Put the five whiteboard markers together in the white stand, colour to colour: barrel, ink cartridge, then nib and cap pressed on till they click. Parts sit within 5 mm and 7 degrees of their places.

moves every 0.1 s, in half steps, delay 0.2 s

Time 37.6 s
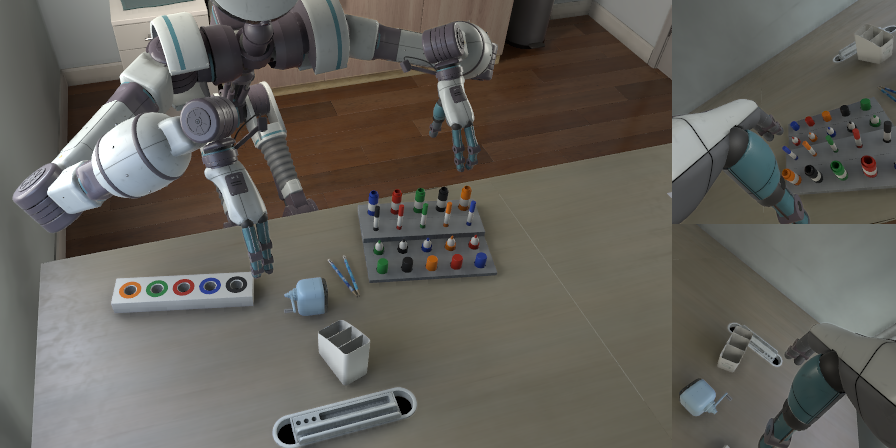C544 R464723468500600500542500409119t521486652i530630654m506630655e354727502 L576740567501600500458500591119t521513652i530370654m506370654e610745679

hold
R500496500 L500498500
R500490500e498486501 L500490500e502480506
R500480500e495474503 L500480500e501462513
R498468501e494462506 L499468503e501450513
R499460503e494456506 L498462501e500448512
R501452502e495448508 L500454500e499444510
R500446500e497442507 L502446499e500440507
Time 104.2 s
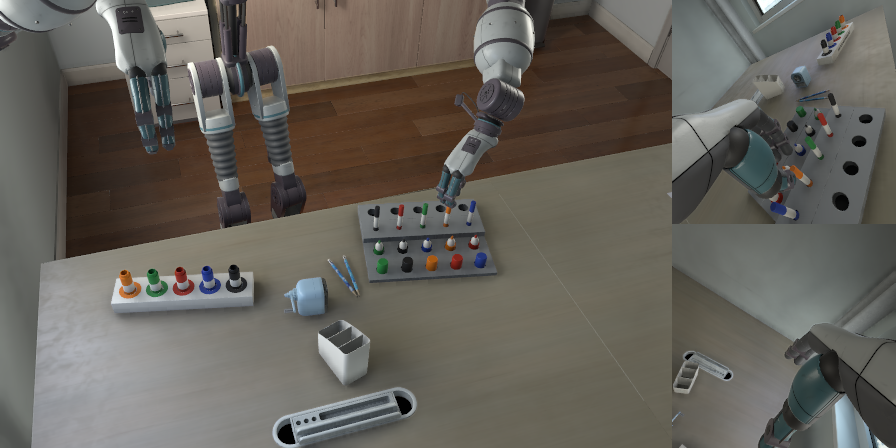C544 R437638456501600500526500403119t521486652i530630654m506630655e338640522 L579759545496600495555507583024t522464653i534420654m509420654e607662670

hold
L500510500
L500526500
L500538500
L502534499
L502522499
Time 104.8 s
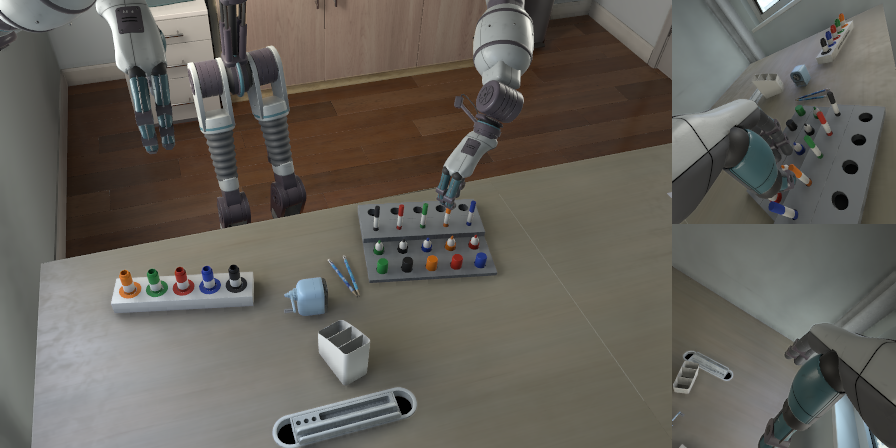C544 R437639456501600500526500403119t521486652i530630654m506630655e338640522 L579763545496600495555507583024t522464653i534420654m509420654e607664668

hold
hold
hold
Lt501492500i496508500m497502500
hold
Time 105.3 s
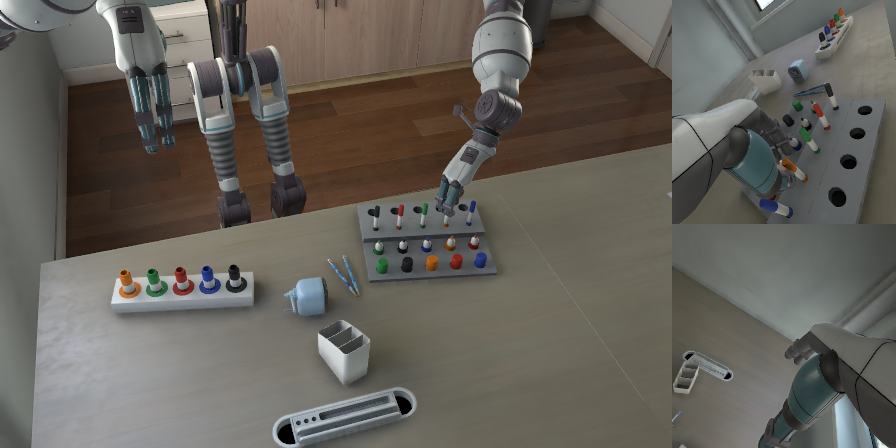C544 R437638456501600500526500403119t521486652i530630654m506630655e338640522 L579766545496600495555507583024t522464653i534420654m509420654e607665668

Li497507500
hold
Lt499497499i500503500
Lt499496499i501504499
Lt499495498i501505499
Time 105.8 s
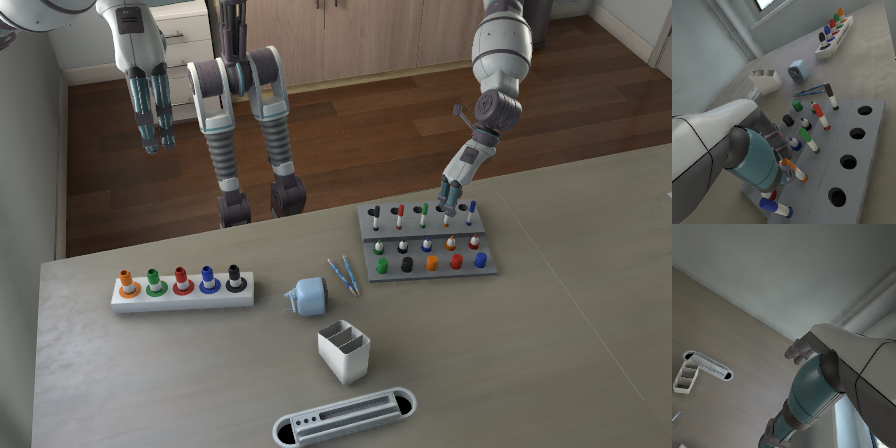C544 R437639456501600500526500403119t521486652i530630654m506630655e338640522 L579767545496600495555507583012t522457654i529427655m506422654e607665668

Lt500495499i500505499
Lt501494499i499505499
Li499505498
hold
hold
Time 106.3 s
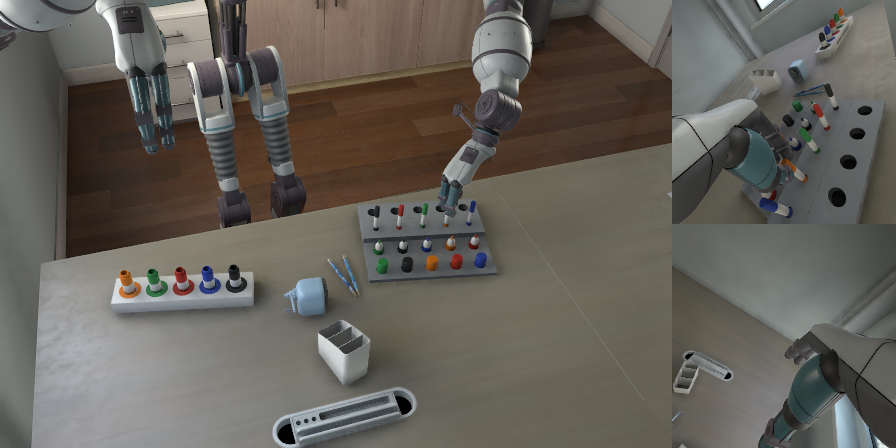C544 R437639456501600500526500403119t521486652i530630654m506630655e338640522 L579766545496600495555507583010t520456653i530429655m506422654e607665668

L500472500
L500442500e506468513
L499406498
L492392498
L466396491500500500500
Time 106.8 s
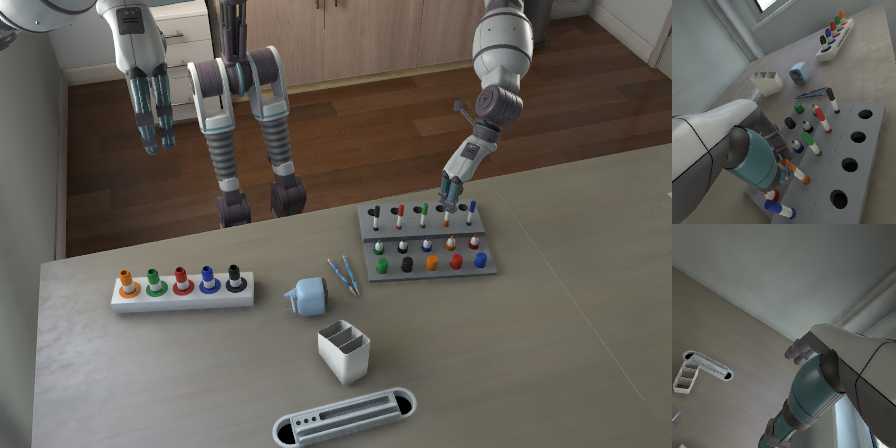C544 R437638455501600500526500403119t521486652i530630654m506630655e338640522 L579759545496600495555507583010t520455653i530429655m506422654e608660670

L438414481
L405446471e502478466
L389472464e499486446
L381490463e497496436
L381496463e493504431
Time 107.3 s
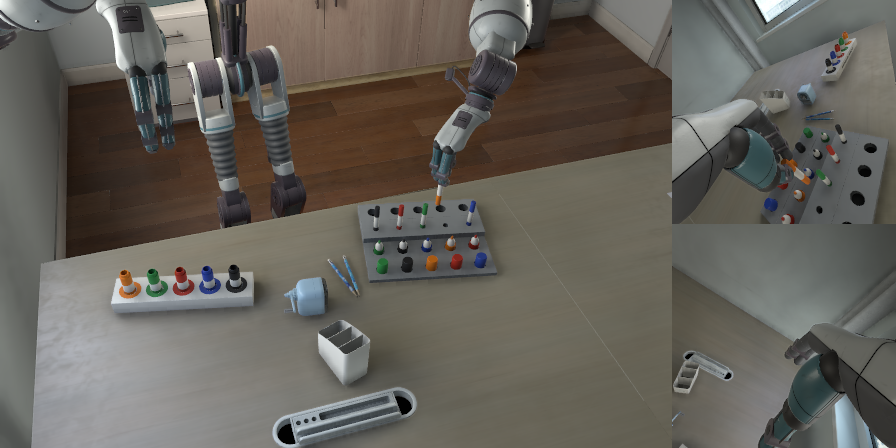C544 R437638456501600500526500403119t521486652i530630654m506630655e338640522 L565739541496600494555507583010t520455653i530429655m506422654e608654667

L381500467e490506425
L382496464e485508422
L380496465e480510418
L380500465e478516414
L380500465e474520412
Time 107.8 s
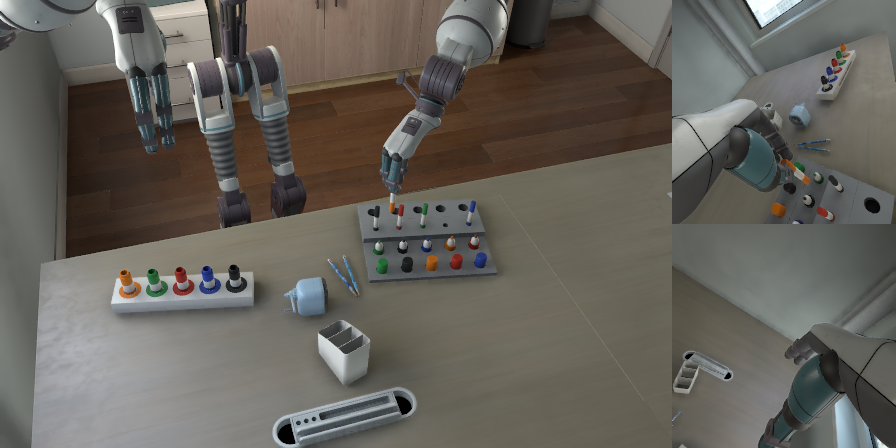C544 R437638456501600500526500403119t521486652i530630654m506630655e338640522 L536737531496600495555506583010t520455653i530429655m506422654e605655648

L382500464e469524411
L381496463e463524410
L382498464e456526409
L381502467e450530408
L382500464e446528409
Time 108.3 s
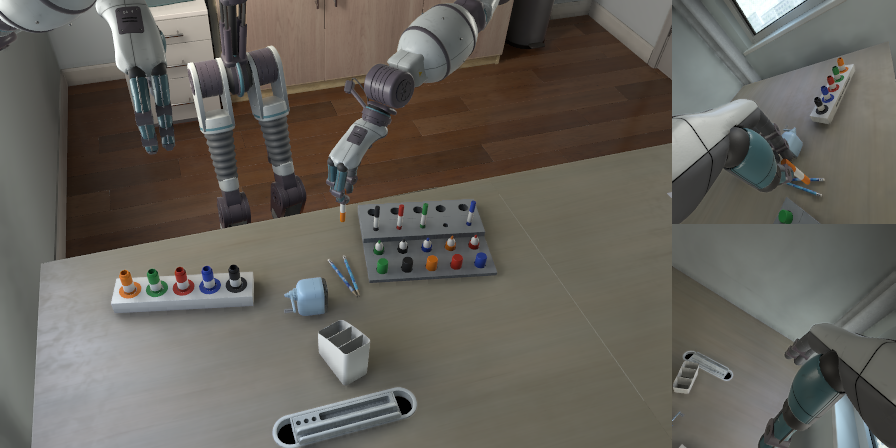C544 R437638456501600500526500403119t521486652i530630654m506630655e338640522 L506737521496600495555507583010t520455653i530429655m506422654e597661625

L382498464e440528407
L380498465e435528411
L382498464e429526412
L382498464e424524416
L382498464e418524417
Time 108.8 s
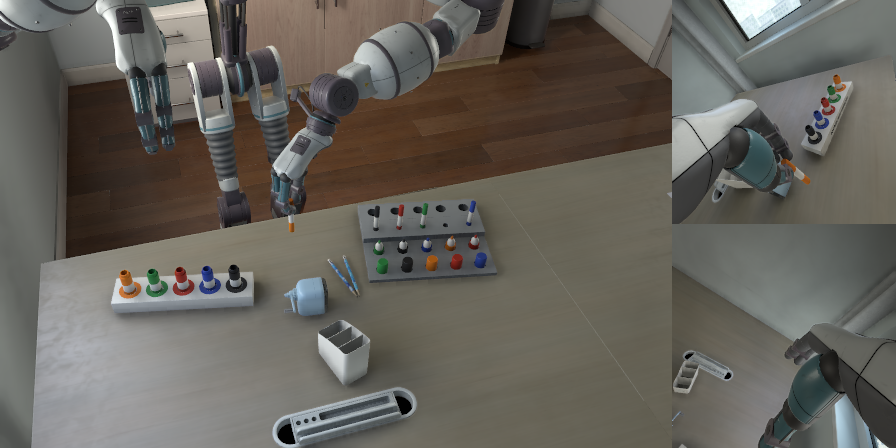C544 R437639456500600500526500403119t521486652i530630654m506630655e338640522 L476737512496600495555506583010t520455653i530429655m506422654e582667601

L382500464e416522421
L382500464e411520424
L380500465e407518429
L382498464e403516434
L382498464e401514438
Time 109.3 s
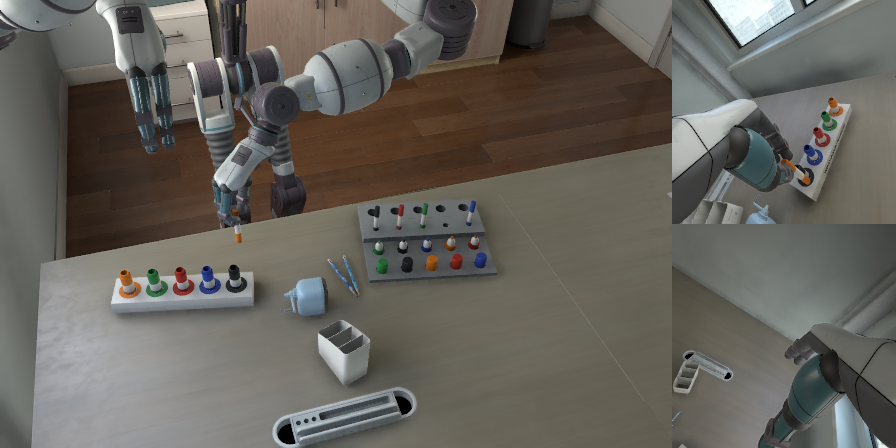C544 R437639456500600500526500403119t521486652i530630654m506630655e338640522 L447737503496600495555506583010t520455653i530429655m506422654e560672581

L383498466e398512442
L380498465e394510447
L382498464e390506452
L384500463e388512458
L385504465e386542474
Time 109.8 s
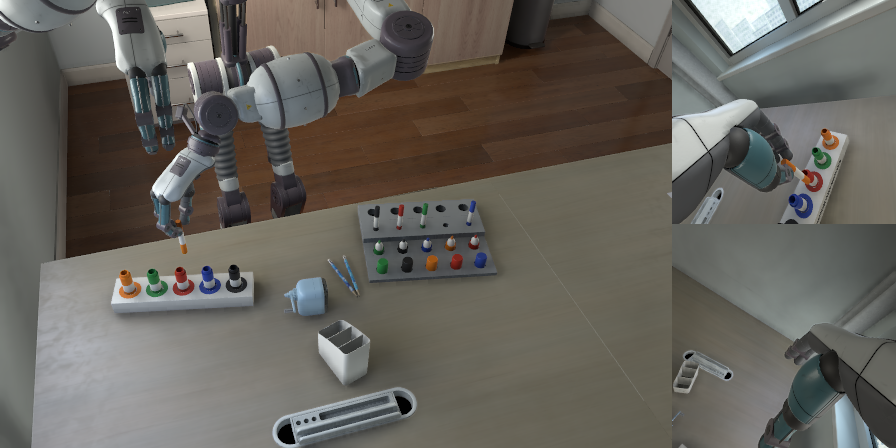C544 R437639456500600500526500403119t521486652i530630654m506630655e338640522 L417737493496600495555506583010t520455653i530429655m506422654e534674566

L391510468e389548483
L420520475
L451522484
L481518493
L496508498
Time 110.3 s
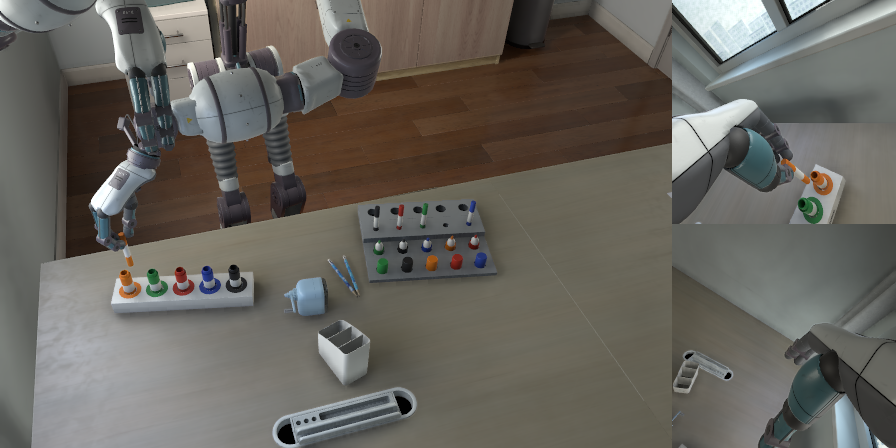C544 R436638455501600500526500403119t521486652i530630654m506630655e338640522 L392739485496600495555506583010t520455653i530429655m506422654e510681561

hold
hold
hold
L497504502
L496508505
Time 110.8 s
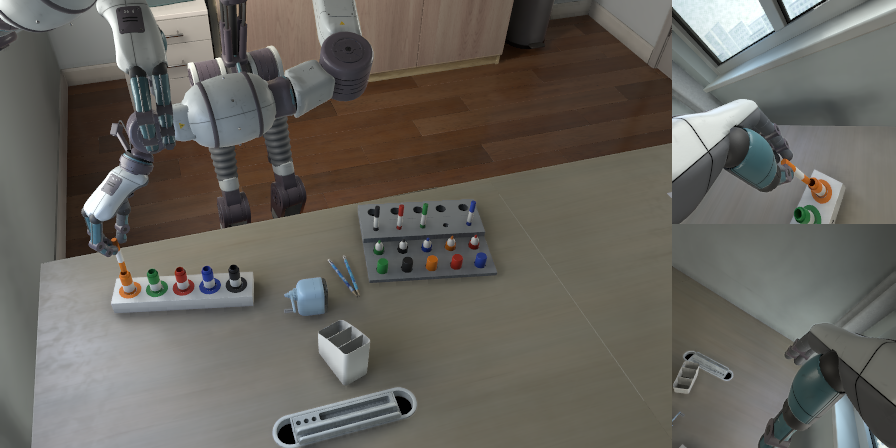C544 R437639456501600500526500403119t521486652i530630654m506630655e338640522 L390741485496600494555507583010t520455653i530429655m506422654e509682562

L496514505
L499516503
L500516500
L500514500
L500510500
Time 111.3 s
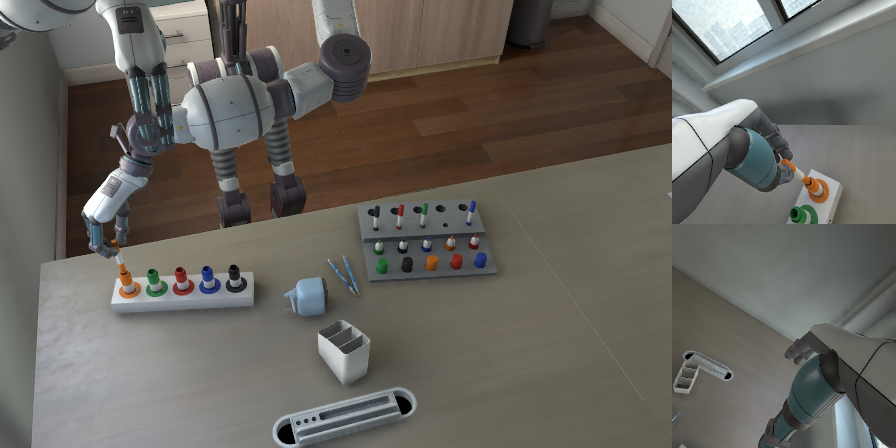C544 R437639456501600500526500403119t521486652i530630654m506630655e338640522 L390744486496600494555507583010t520455653i530429655m506422654e509684562

hold
hold
hold
L499520498
L499540498
L497562499e485554521
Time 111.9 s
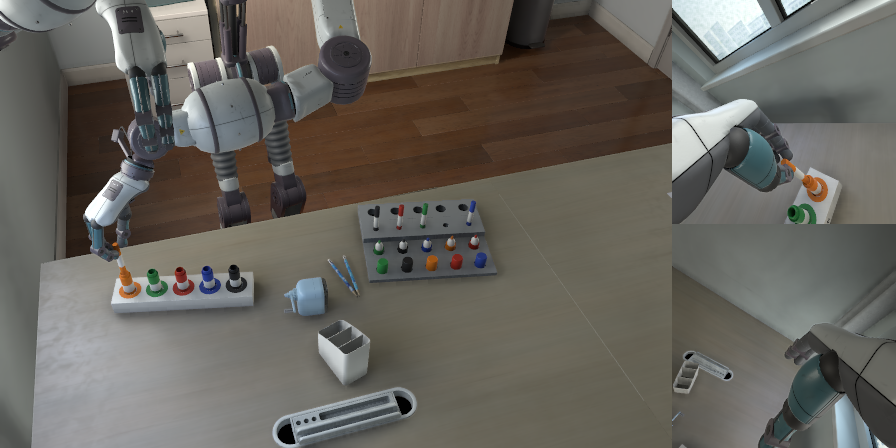C544 R437638456501600500526500403119t521486652i530630654m506630655e338640522 L390746485496600494555507583010t520455653i530429655m506422654e508685563

L499564498e484562527
L498564501
L500552500
L500538500
L500524500
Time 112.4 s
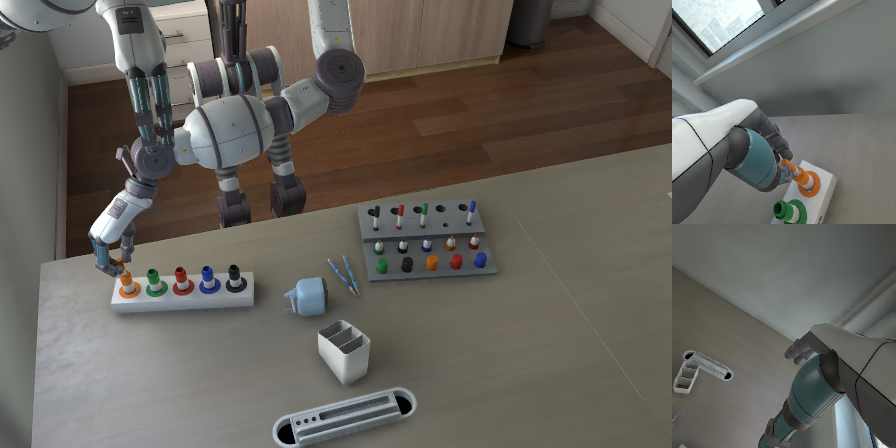C544 R437639456501600500526500403119t521486652i530630654m506630655e338640522 L389760485496600495555507583010t520455653i530429655m506422654e505697567

L500510500
hold
hold
hold
L500498500t501500500i499500500
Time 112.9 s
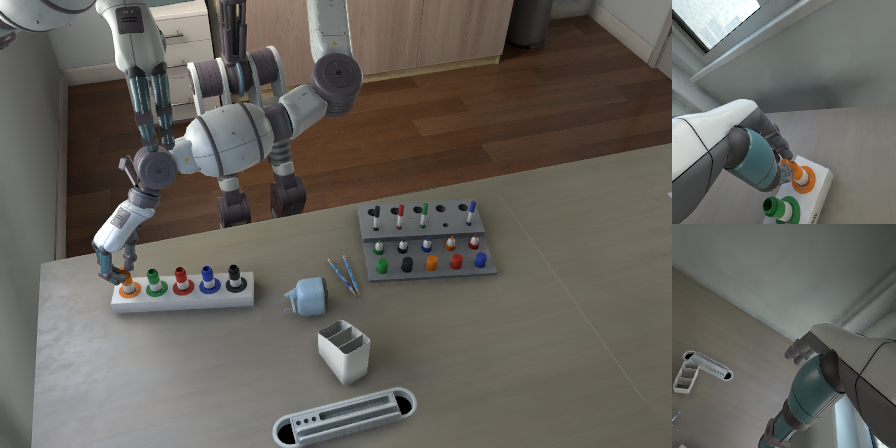C544 R437639456501600500526500403119t521486652i530630654m506630655e338640522 L389765485496600494555507583010t520455653i530429655m506422654e504698568

Lt500501500i500501500
Li500499500m500499500
hold
Lt500501500i500499500m500498500
Li500499500m500498500
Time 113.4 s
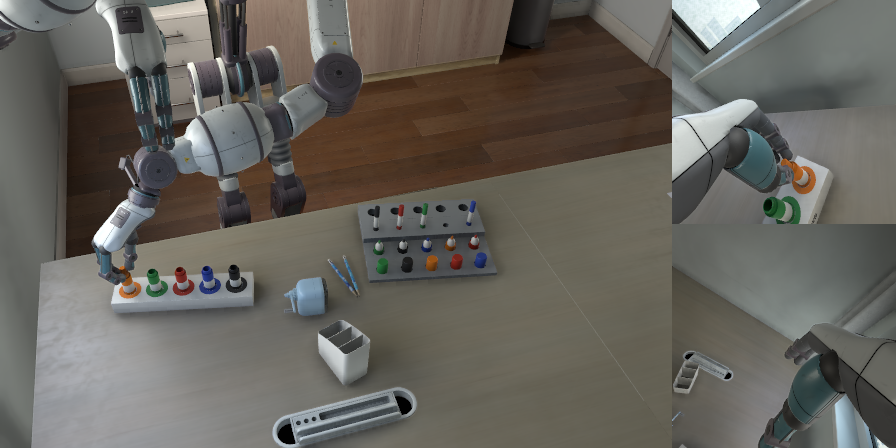C544 R437639456501600500526500403119t521486652i530630654m506630655e338640522 L389764485496600494555507583012t520457654i530427655m506422654e504698568

Lt500505500i500495500m500495500
Lt501507500i501493500m501495501
Li503495500m502497501
Lm502499500
L500486500t501501500m502501500
